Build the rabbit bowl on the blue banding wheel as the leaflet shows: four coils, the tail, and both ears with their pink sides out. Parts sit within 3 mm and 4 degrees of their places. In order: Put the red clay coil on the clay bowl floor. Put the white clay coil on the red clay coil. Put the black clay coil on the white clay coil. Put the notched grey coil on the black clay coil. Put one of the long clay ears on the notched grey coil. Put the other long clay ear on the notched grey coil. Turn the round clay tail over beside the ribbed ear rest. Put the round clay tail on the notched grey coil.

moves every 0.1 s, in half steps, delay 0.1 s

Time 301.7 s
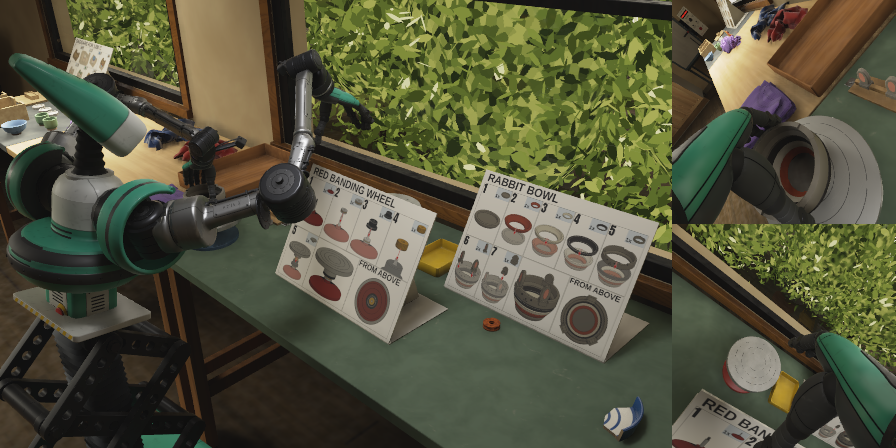C527 R492640646500600500575500566096t515478617i521617619m504616619r487617615l471614595e465637558 L397693687496600502538503408096t515519620i522385620m504386622r487389620l472396603e335621697

Lt500506495i499496495m500495495
Lt500502498i500499498
hold
Li500501501
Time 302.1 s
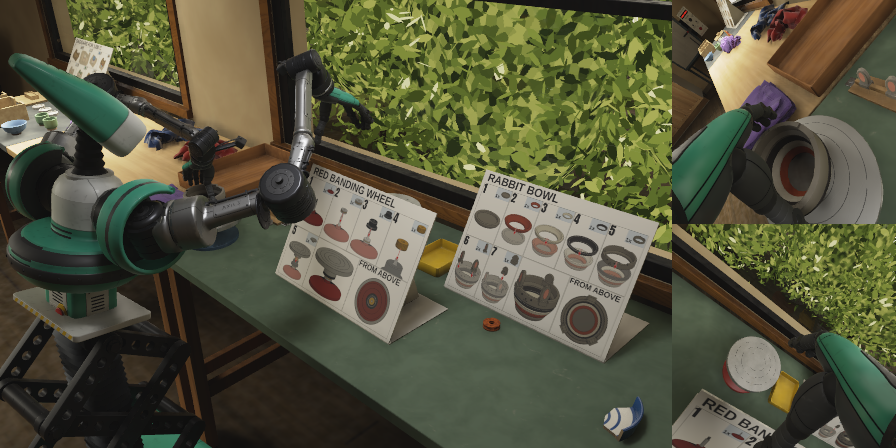C527 R491640646500600500575500566096t515478617i521617619m504616619r487617615l471614595e465637558 L397693687496600502538503408096t515527614i521379614m504380616r487380613l472385594e335621697

hold
hold
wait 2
L498478500e493480491
L498456500500504500500e485460481
